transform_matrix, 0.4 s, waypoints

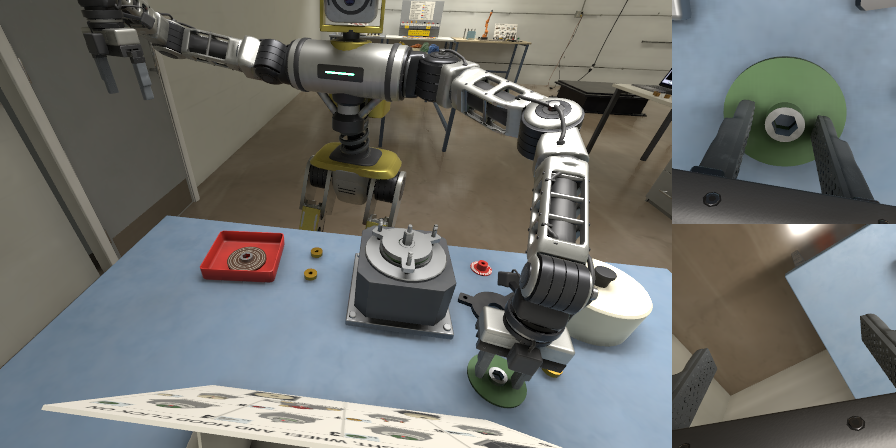R 350 -420 332, 0 0 -100, 7 100 0, 110. L 522 445 17, 0 0 -100, -5 100 0, 44. Base. Camera 875 290 498, -77 -29 -57, -37 93 2
right matrix: -0.997 0.073 -0.003 0.350 0.073 0.997 0.002 -0.420 0.003 0.002 -1.000 0.332; gripper: 0.110
left matrix: -0.999 -0.050 0.002 0.522 -0.050 0.999 -0.005 0.445 -0.002 -0.005 -1.000 0.017; gripper: 0.044
base: 0.000 0.000 0.000

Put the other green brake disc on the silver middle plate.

right matrix: -0.997 0.073 -0.003 0.351 0.073 0.997 0.002 -0.420 0.003 0.002 -1.000 0.332
left matrix: -0.999 -0.050 0.003 0.522 -0.050 0.999 -0.005 0.446 -0.003 -0.005 -1.000 0.017; gripper: 0.016
